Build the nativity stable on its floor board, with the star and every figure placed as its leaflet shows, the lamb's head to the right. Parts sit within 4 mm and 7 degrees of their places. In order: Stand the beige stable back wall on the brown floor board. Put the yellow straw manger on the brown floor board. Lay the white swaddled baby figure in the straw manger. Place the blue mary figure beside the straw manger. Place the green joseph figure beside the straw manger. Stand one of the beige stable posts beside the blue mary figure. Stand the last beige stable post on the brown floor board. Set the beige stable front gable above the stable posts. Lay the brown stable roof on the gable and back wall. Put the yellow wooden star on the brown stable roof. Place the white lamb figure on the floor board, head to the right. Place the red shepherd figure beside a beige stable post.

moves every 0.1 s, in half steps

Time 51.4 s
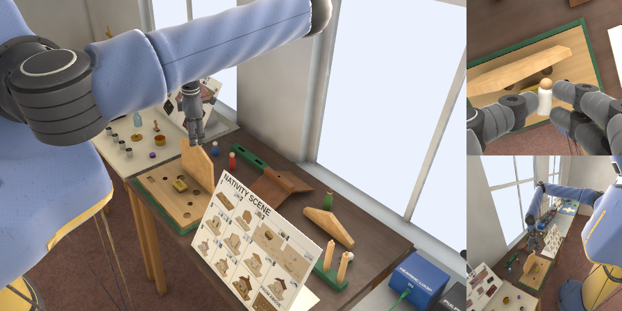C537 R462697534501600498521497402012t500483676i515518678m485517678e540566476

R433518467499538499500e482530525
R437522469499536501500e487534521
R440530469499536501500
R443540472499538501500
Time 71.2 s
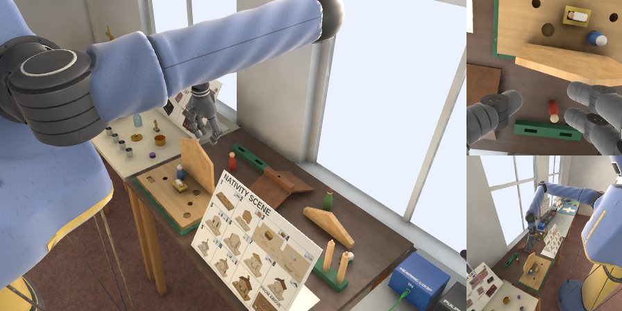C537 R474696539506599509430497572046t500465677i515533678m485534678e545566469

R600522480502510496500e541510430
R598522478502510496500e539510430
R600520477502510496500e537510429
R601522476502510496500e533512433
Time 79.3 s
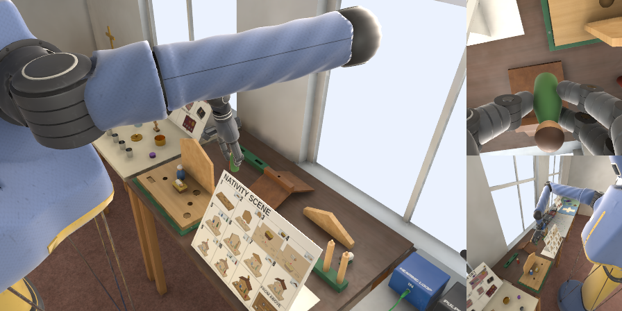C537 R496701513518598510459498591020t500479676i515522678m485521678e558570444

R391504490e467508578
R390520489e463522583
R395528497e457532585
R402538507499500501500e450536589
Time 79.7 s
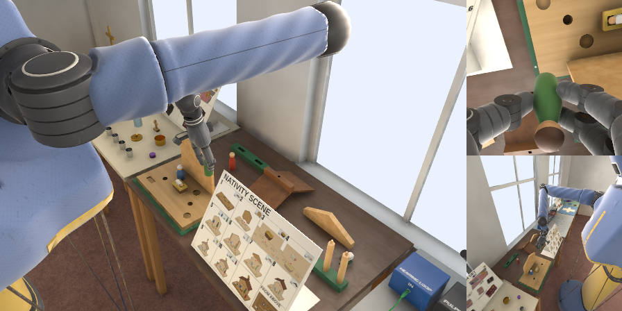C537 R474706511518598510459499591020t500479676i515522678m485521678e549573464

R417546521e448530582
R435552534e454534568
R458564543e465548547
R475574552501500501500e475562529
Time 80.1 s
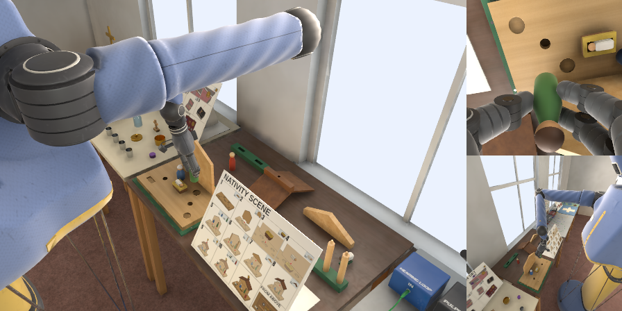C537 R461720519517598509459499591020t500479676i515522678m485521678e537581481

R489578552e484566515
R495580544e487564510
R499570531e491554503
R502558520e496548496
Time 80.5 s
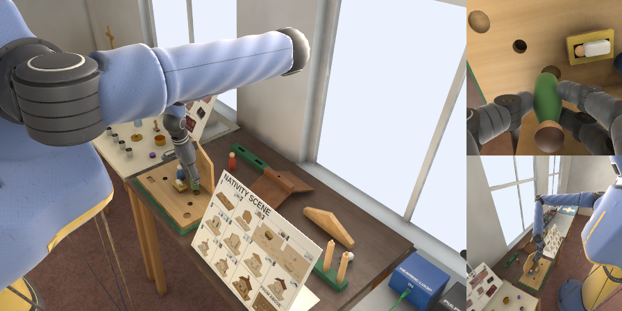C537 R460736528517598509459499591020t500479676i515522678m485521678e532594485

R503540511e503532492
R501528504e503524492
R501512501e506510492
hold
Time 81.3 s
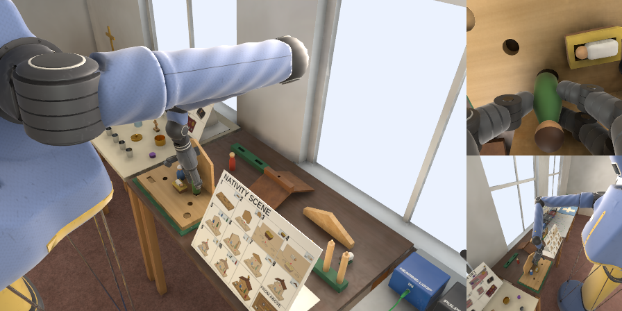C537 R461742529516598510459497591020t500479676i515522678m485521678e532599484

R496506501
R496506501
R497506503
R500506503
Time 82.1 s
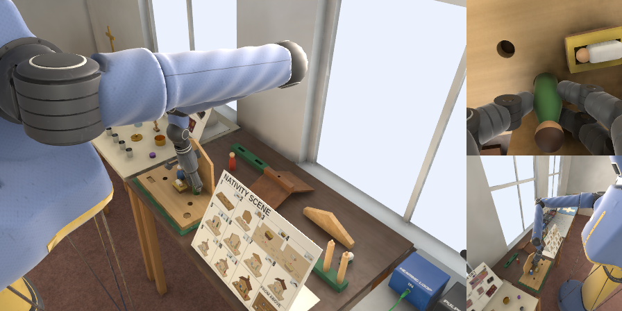C537 R461746530516598510459497591020t500479676i515522678m485521678e531602484

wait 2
Rt500511496i500489496m500491497
Rt500508497i500492497m500493498
R497498500t500503499i500497499m500498499
Rt500499500i500501500m500501500
Rt500498500i500502500m500502500
Rt500497500i500504500m500503500
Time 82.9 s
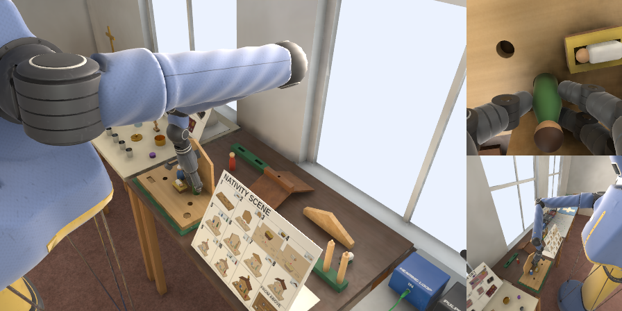C537 R461746530516598510459497591024t500476677i515524678m485522678e531603484

Rt500496500i500504500m500504500
Rt500490500i500509500m500510500
Rt500492500i500506500m500508500
hold
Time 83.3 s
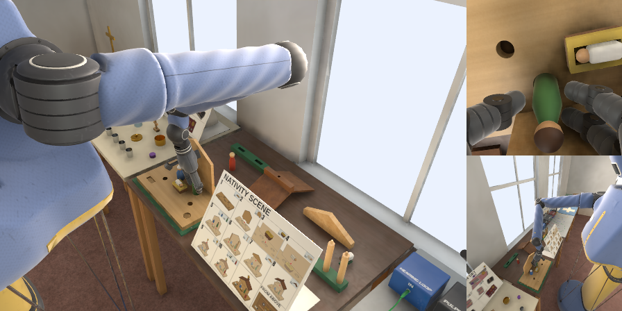C537 R461746530516598510459497591041t500468677i515531678m485531678e531603484

hold
hold
hold
R494480497500498500500
R490458496500496500500e511470497
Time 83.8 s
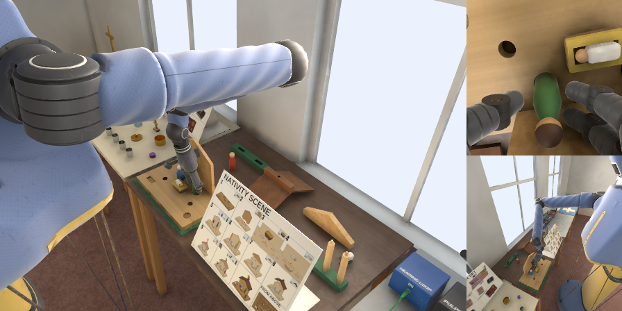C537 R461745530516598510459497591042t500467677i515531678m485532678e532602484

R487430495499490501500e514448498
R482410495497482503500m500499500e516432496
R480396497497476503500e517424492
R482392498497476503500e513422490
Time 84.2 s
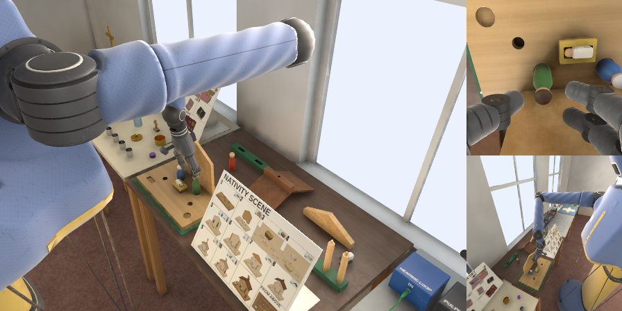C537 R458724529512599512446497584042t500467677i515531678m485531678e534588483

R486398500497478503500e516424488
R493406501496478504500t500501500e516430482
R510418493494480503500i500499500
R530432485496482501500
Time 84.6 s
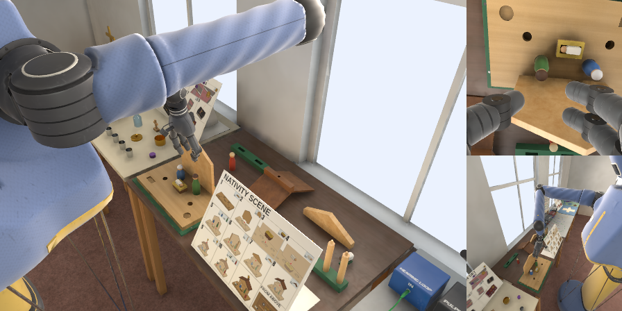C537 R459705528509599511433498574041t500468677i515531678m485531678e538572479

R554446473496480501500
R576456467496478504500e559462405
R589468460496476504500m500499500
R593478458496476501500
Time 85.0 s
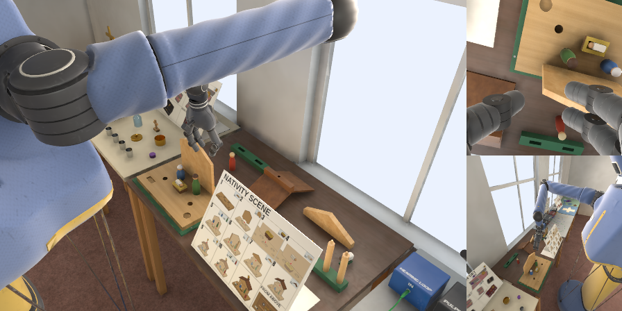C537 R476697520505599510421498562040t500468677i515531678m485531678e550563460

R594488457496476501500
R596490459496476501500t500501500e545488388
R596494456496476501500t500504499i500497499m500498499e540488388
R593496453496476501500t500501500i500500501m500500501e531494396
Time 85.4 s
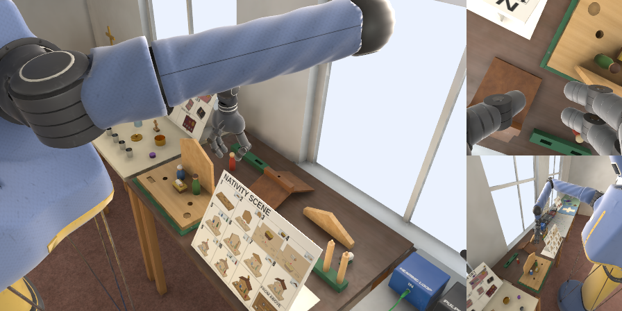C537 R498696511502600507411498546037t500470676i515529678m485530678e560561436

R593498450494476500500i500499500m500499500e527498400
R590500447494476500500i500501500m500501500e524500400
R589502443494476500500t500500501i500499500m500499500e518502406
R588502441496476498500t500501500e515500406
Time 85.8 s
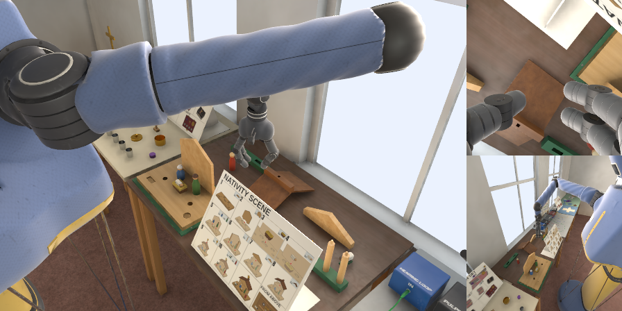C537 R519696499500600504404499529038t500469677i515530678m485530678e565560414

R584506437496476498500t500501500e514522401
R582506436496476498500e513536397
R580510430496480498500i500499500m500499500e507528405
R575512426496484498500e502514410
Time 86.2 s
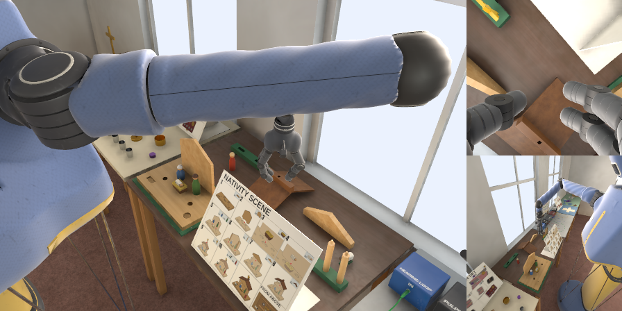C537 R538699484499600501401499513037t500470677i515529678m485529678e568564393

R574512424e498512408
R568514421499498499500e494516409
R567516420e491530401
R566516418e487542399
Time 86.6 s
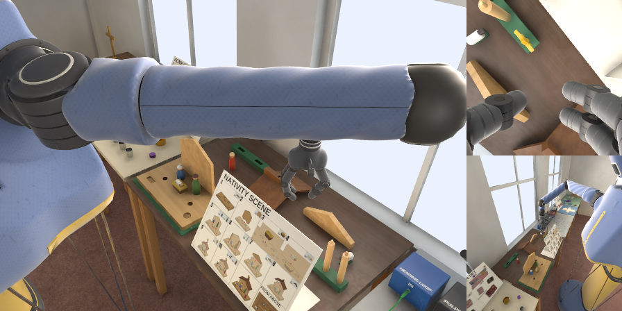C537 R552702469499600501401499510036t500470677i515528678m485528678e567568372

R564516417e484532405
R563518418e482522417
R559518422e482512429
R553520428
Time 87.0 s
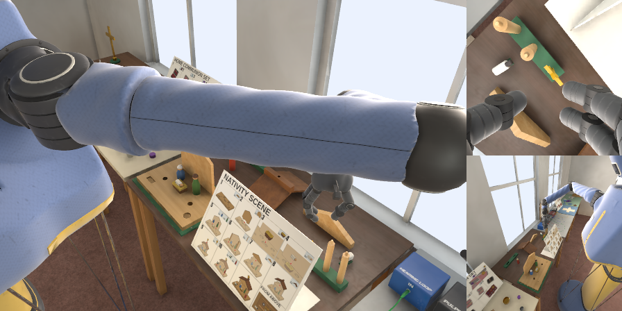C537 R568707449499600500401499510036t500470677i515528678m485528678e563573353

R538524442
R522530454
R509528472
R502522484
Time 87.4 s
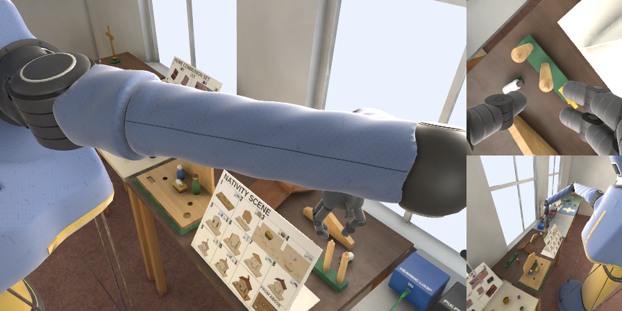C537 R573714441499600500401499510036t500470677i515528678m485528678e561576346

R499510496
hold
hold
hold
Re497514491
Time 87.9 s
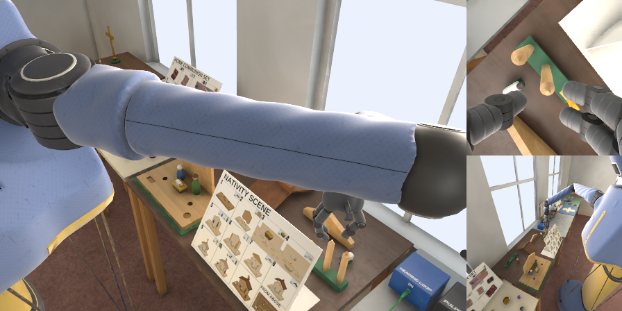C537 R573715441500600500401500510036t500470677i515528678m485528678e561577345

hold
hold
R497510500
R496526498
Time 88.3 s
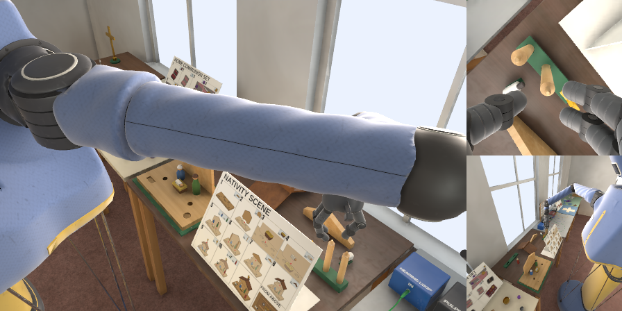C537 R573715441500600500401500510036t500470677i515528678m485528678e561578345

R496540498
R496548498
R496542498
R497532500
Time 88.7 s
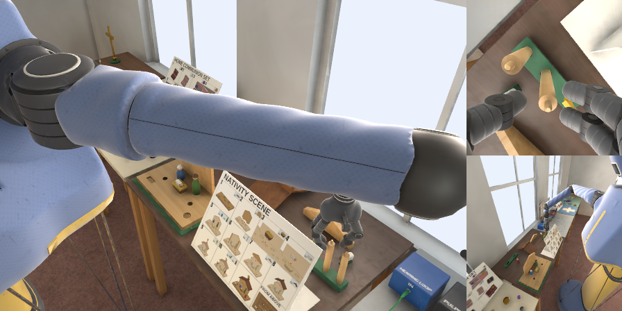C537 R573726440500600500401500510036t500470677i515528678m485528678e562581349

R496522498501498499500
R496516498
R497508500
hold
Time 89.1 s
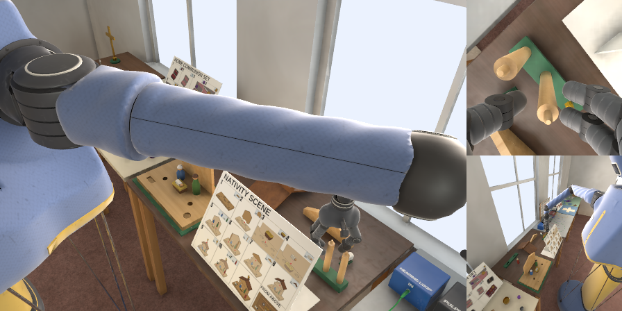C537 R573730440500600500400500509036t500470677i515528678m485528678e562583350

hold
Rt500505500i500496500m500496500
Ri500495500m500495500
Rt500505500i500495500m500495500
Rt500505500i500495500m500495500
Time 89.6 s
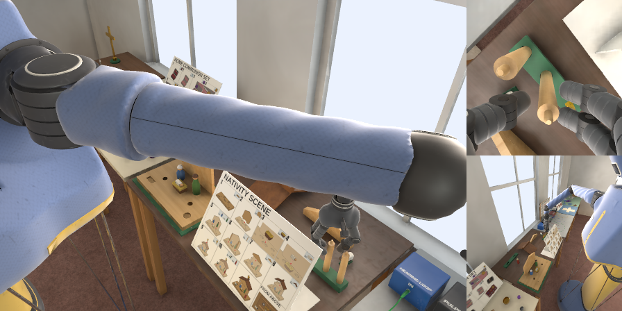C537 R573730440500600500400500509027t500474677i515524678m485524678e562583350

Rt500505500i500495500m500495500
Rt500505500i500495500m500495500
Rt500505500i500495500m500495500
Rt500505500i500495500m500495500
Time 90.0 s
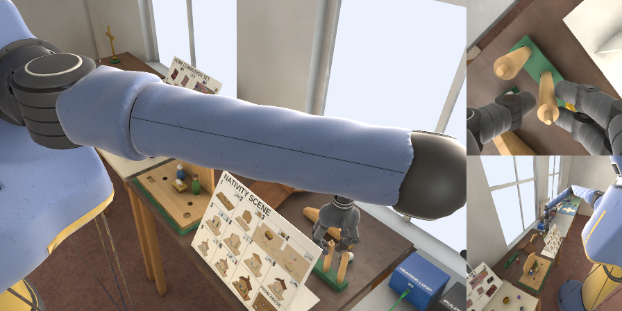C537 R573730440500600500400500509016t500480677i515519678m485519678e562583350

Rt500505500i500495500m500495500
Rt500505500i500495500m500495500
Rt500501500i500499500m500499500
Rt500505497i500496498m500496498
Rt500510495i500492496m500492496
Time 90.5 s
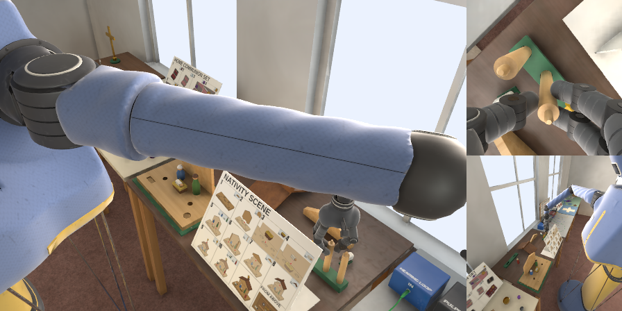C537 R573730440500600500400500509010t500483677i515516679m485515678e562583350

Rt500514494i500489496m500490496
R496494498i500490496
R496486498
R497478500
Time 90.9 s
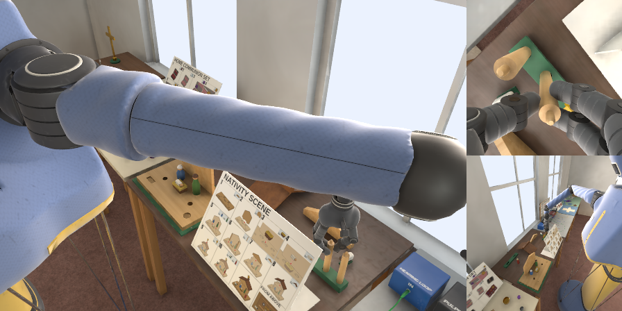C537 R573729440500600500400500509007t500485676i515514678m485514678e562582349

R497472500
R497470500
R497474500
R497482500
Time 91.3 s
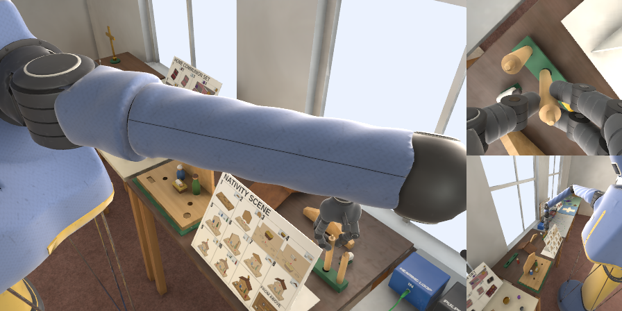C537 R573724440500600501400500509006t500486676i515514678m485514678e561581347

R497490500
hold
hold
R496478501
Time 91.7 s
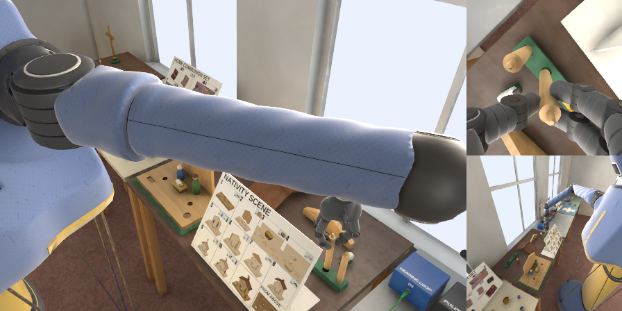C537 R573723440500600500400500509006t500486676i515514678m485514678e561581347

R493456504
R483432514
R472416526
R458416543
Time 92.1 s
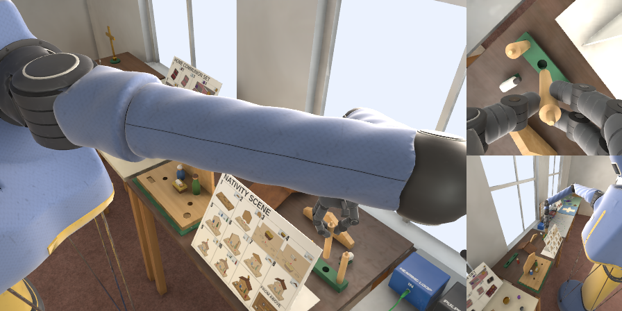C537 R570711443500600501400500510006t500486676i515514678m485514678e560578344

R445426558499500501500e513474540
R430442566e518474557
R423452570e518482566
R419462569e518486571
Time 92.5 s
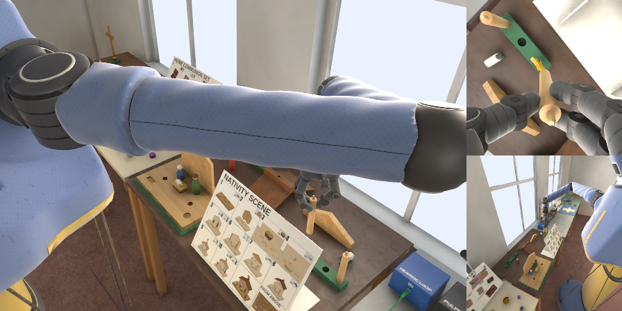C537 R556698457500600501400500510006t500486676i515514678m485514678e564573355

R418464567e516486575
R413468569e516486578
R413474569500500503500e513490584
R413474569e510486589
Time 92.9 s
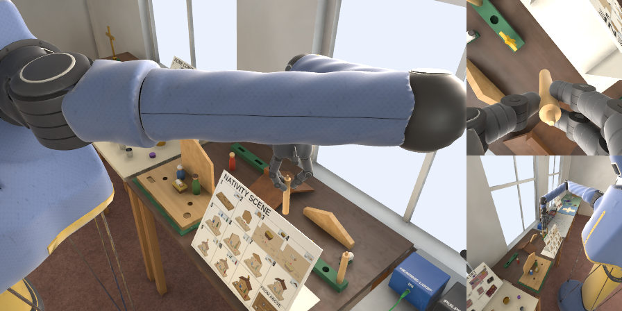C537 R538691471500600500400500510006t500486676i515514678m485514678e567570374

R415478567e508488589
R413478569e505490592
R413478569e502492592
R412480567e498492596
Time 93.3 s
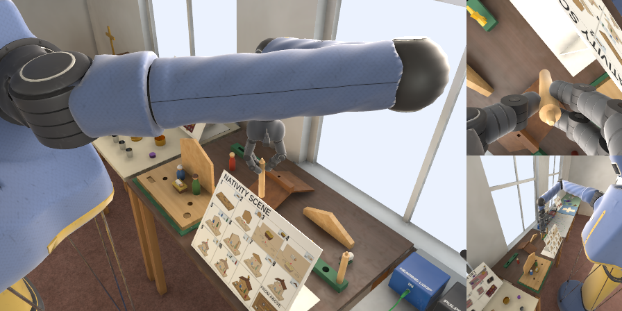C537 R520687486500600500400500510006t500486676i515514678m485514678e568566396

R411484566e490474606
R409486567e483460613
R411488566e477472610
R411492566500502503500e476492603
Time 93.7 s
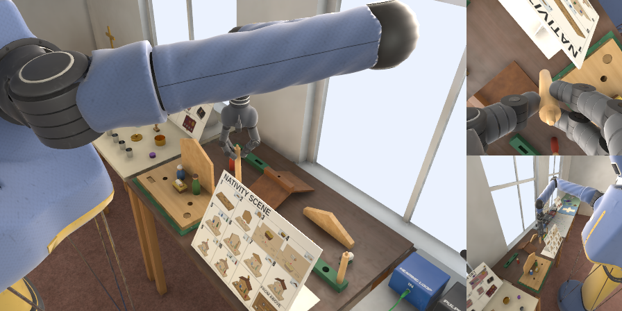C537 R501685501500600500400500510006t500486676i515514678m485514678e564560422

R411492566e473500600
R411498563e469504598
R409504561e463510601
R408506563e462514597
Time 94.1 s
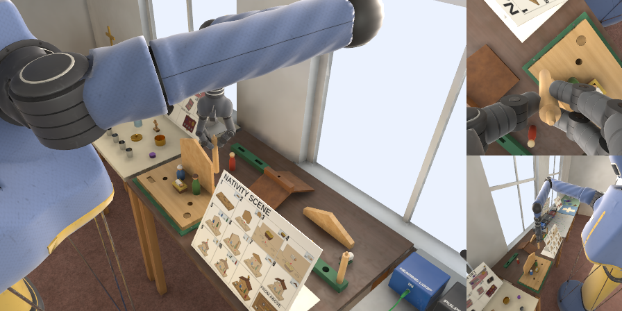C537 R481685515499600500401499511006t500486676i515514678m485514678e556559447

R406508561e457516597
R408514560e452522595
R408518560e450526592
R409526559e445528588
